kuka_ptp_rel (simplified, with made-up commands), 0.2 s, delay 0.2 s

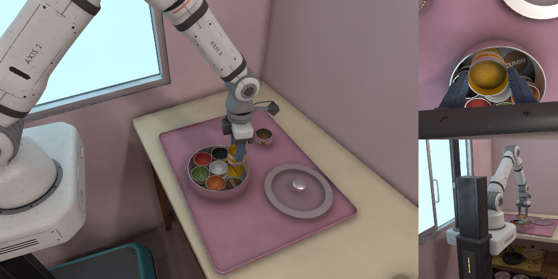R joints 0 42 104 0 34 10, 591 4 97, -1 0 -100, -16 -99 0, 55. Torso joints 562. Base. Camera 340 -521 680, 22 70 -68, 95 -32 -2

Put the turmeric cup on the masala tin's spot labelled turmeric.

PTP_REL {A1 -0.13, A2 1.54, A3 -0.06, A4 -0.02, A5 -1.48, A6 0.14}
GRIP(49.8)
